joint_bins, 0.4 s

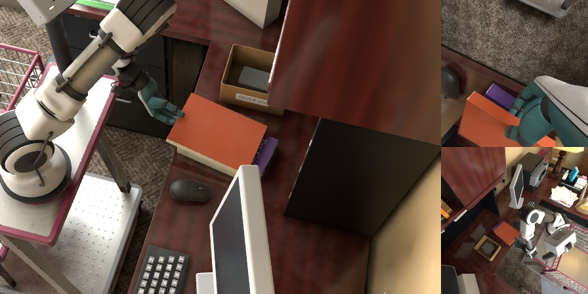R joints -43 49 35 137 -98 78 -5, 568 188 837, 98 -21 -1, -2 0 -100, 14, tips 15 32 124, 22 61 124, 5 62 125, -12 62 122. Camera 808 -644 2157, -7 50 -86, 97 24 6

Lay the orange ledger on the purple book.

143 126 135 129 125 103 118 0 126 124 130 128 129 128 128 127 128 128 128 128
